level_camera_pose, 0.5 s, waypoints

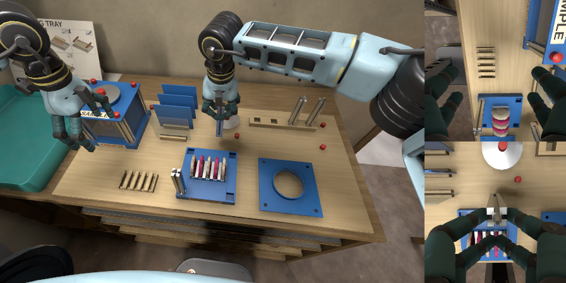R 22 393 387, 2 99 14, 99 -1 -12, 16, tips 19 -14 131, 19 18 131, -19 6 127, -19 -6 128. L -282 352 292, 0 100 1, 13 -1 99, 86, tips 19 51 131, 19 -51 131, -19 -51 131, -19 51 131. Base. Head 7 54. Camera 1457, 0 81 59, 100 0 0
R506598347502599514599499488016t500500500i500500500m500500500r500500500 L430588323500600501513499599086t500500500i500500500m500500500r500500500 B500500500 E500500

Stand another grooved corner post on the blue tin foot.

R481602336503599513599499488001t500509497i500485495m500496498r500504498 L429588323500600501513499599086m500499500r500501500
